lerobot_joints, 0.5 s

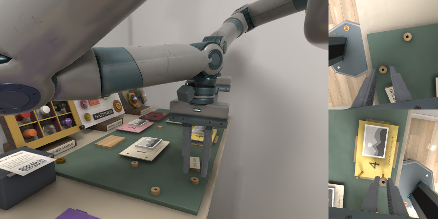R joints 87 28 -120 127 67 -67 -10, 420 -112 94, 0 0 -100, -91 -41 0, 18. L joints 49 34 -95 138 46 -97 38, 300 116 48, 0 0 -100, 91 41 0, 32. Torso joints 871. Base. Camera 37 490 295, 69 -69 -22, -70 -71 3
{"right_j1.pos": 86.7, "right_j2.pos": 28.1, "right_j3.pos": -120.1, "right_j4.pos": 126.6, "right_j5.pos": 67.1, "right_j6.pos": -67.0, "right_j7.pos": -10.3, "right_grip.pos": 14, "left_j1.pos": 49.1, "left_j2.pos": 33.5, "left_j3.pos": -95.1, "left_j4.pos": 138.4, "left_j5.pos": 46.2, "left_j6.pos": -97.2, "left_j7.pos": 38.0, "left_grip.pos": 25, "t1.pos": 871.2, "forward.pos": 0.0, "left.pos": 0.0, "turn_left.pos": 0.0}

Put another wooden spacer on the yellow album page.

{"right_j1.pos": 81.5, "right_j2.pos": 27.2, "right_j3.pos": -121.9, "right_j4.pos": 122.3, "right_j5.pos": 62.1, "right_j6.pos": -65.1, "right_j7.pos": -10.8, "right_grip.pos": 10, "left_j1.pos": 47.6, "left_j2.pos": 33.7, "left_j3.pos": -96.2, "left_j4.pos": 136.2, "left_j5.pos": 43.9, "left_j6.pos": -95.3, "left_j7.pos": 36.6, "left_grip.pos": 25, "t1.pos": 871.2, "forward.pos": 0.0, "left.pos": 0.1, "turn_left.pos": 0.0}
